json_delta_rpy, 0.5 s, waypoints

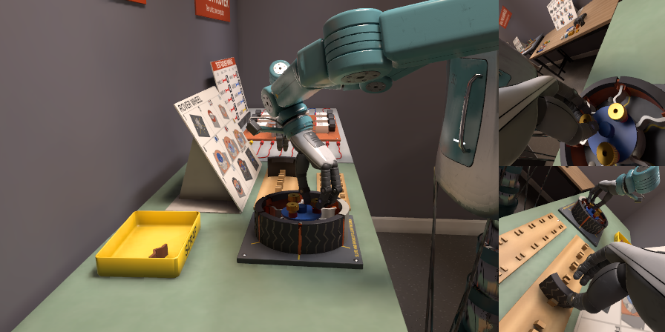R 493 -357 93, 0 0 -100, 1 100 0, 24, tips 15 27 125, 24 66 125, 7 66 125. L 404 52 77, 0 -1 -100, 78 -62 0, 15, tips 22 -33 123, 24 -63 125, 6 -63 126. Base. Camera 421 888 387, 13 -95 -27, -99 -13 -2

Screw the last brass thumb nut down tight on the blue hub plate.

{"right": {"position": {"x": 0.0, "y": -0.2, "z": 0.0}, "thumb": {"thumb_x": 0.1, "thumb_y": 0.1, "thumb_z": 0.0}, "index": {"index_x": 0.0, "index_y": 0.4, "index_z": 0.0}, "middle": {"middle_x": 0.0, "middle_y": -0.1, "middle_z": 0.0}}, "left": {"position": {"x": -1.0, "y": -1.3, "z": -0.9}, "rotation": {"roll": -0.2, "pitch": 0.1, "yaw": 27.3}, "grip": 0.25, "thumb": {"thumb_x": -0.5, "thumb_y": 4.0, "thumb_z": 0.0}, "index": {"index_x": -0.3, "index_y": -3.4, "index_z": -0.7}, "middle": {"middle_x": -0.2, "middle_y": -4.4, "middle_z": -0.9}}, "base": {"forward": 0.1, "left": -0.1, "turn_left": 0.0}}
